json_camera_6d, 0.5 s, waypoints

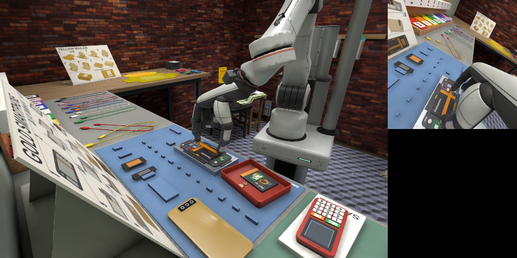R 43 37 626, -9 94 34, -65 -31 70, 49, tips 21 19 177, 21 114 178, 9 64 89, -14 60 80, -31 59 73. Base. Camera 344, -1 -91 -41
{"arm": {"position": [0.043, 0.037, 0.626], "rotation": [-0.758, 0.152, -0.634, -0.645, -0.313, 0.697], "gripper": 0.049, "thumb": [0.021, 0.019, 0.177], "index": [0.021, 0.114, 0.178], "middle": [0.009, 0.064, 0.089], "ring": [-0.014, 0.060, 0.080], "little": [-0.031, 0.059, 0.073]}, "base": [0.000, 0.000, 0.000]}

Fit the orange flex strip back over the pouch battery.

{"arm": {"position": [0.049, 0.037, 0.626], "rotation": [-0.754, 0.163, -0.636, -0.652, -0.305, 0.694], "gripper": 0.034, "thumb": [0.022, 0.030, 0.175], "index": [0.022, 0.102, 0.177], "middle": [0.009, 0.064, 0.089], "ring": [-0.015, 0.060, 0.079], "little": [-0.030, 0.059, 0.073]}, "base": [0.000, 0.000, 0.000]}
